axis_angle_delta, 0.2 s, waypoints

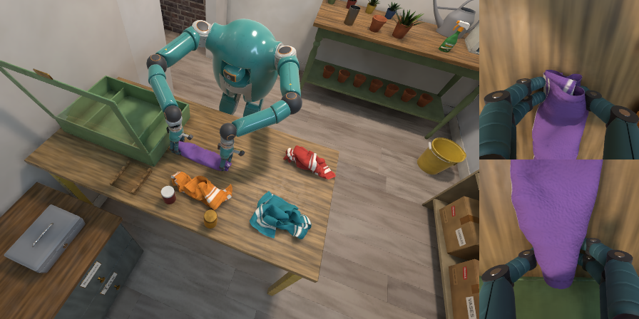R 602 -107 18, -1 1 -100, 100 7 -1, 36, tips 0 -30 146, 12 25 147, -12 22 146. L 593 142 19, 0 0 -100, 100 4 0, 42, tips 0 33 146, 12 -27 147, -12 -27 147. Base. Camera 1237 367 1021, -56 -14 -81, -36 93 9

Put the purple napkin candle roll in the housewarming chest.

right position: 0.0 0.0 0.0; gripper: 2.6; thumb: 0.0 0.6 0.0; index: 0.0 -0.5 0.0; middle: 0.0 -0.5 0.0
left position: 0.0 0.0 0.0; gripper: 3.3; thumb: 0.0 -0.5 0.0; index: 0.0 0.5 0.0; middle: 0.0 0.6 0.0
